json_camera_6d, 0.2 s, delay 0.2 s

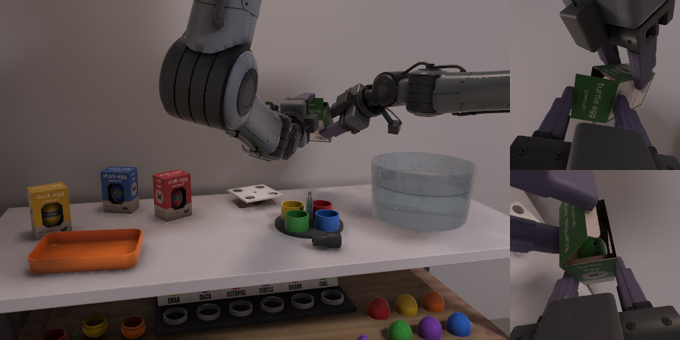R 177 -112 1114, -50 25 83, 26 -87 42, 49. L 121 -135 1062, 38 -37 85, 7 93 37, 55. Base. Camera 371, 0 -97 -25
{"right": {"position": [0.177, -0.112, 1.114], "rotation": [-0.825, -0.423, -0.376, 0.257, -0.872, 0.416], "gripper": 0.049}, "left": {"position": [0.121, -0.135, 1.062], "rotation": [0.924, 0.083, -0.374, 0.067, 0.927, 0.369], "gripper": 0.055}, "base": [0.000, 0.000, 0.000]}

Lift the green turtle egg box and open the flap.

{"right": {"position": [0.175, -0.111, 1.113], "rotation": [-0.804, -0.477, -0.356, 0.284, -0.833, 0.475], "gripper": 0.044}, "left": {"position": [0.120, -0.132, 1.062], "rotation": [0.923, 0.086, -0.375, 0.088, 0.901, 0.424], "gripper": 0.062}, "base": [0.000, 0.000, 0.000]}
